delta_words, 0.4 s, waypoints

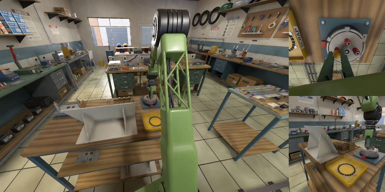R 63 529 814, 0 100 0, -42 0 91, 20. Base. Head -22 32. Camera 623, 0 54 84, 100 0 0

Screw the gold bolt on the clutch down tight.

R up 1 cw 39 close 20 B500500500
